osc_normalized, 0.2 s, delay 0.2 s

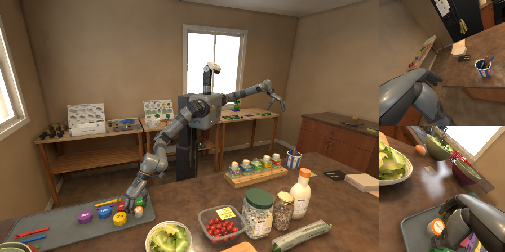R 70 -782 54, 1 2 -100, -13 -99 -2, 52, tips 17 13 124, 27 81 125, 6 81 124, -13 40 67. L 513 382 359, 1 -1 -100, -100 0 -1, 96, tips 17 13 122, 29 -106 123, 6 -107 125, -18 -107 121. Base. Camera 626 -1273 701, -47 82 -32, 87 50 1

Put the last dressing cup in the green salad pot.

[-0.004, 0.001, -0.008, 0.000, 0.000, 0.000, -0.05, 0.000, 0.000, 0.000, 0.000, 0.000, 0.000, 0.000, 0.000, 0.000, 0.000, 0.000, 0.000, 0.000, 0.000, 0.000, 0.000, 0.000, 0.000, -1.00, 0.000, 0.000, 0.000, 0.000, 0.000, 0.000, 0.000, 0.000, 0.000, 0.000, 0.000, 0.000, 0.000, 0.000, 0.000]
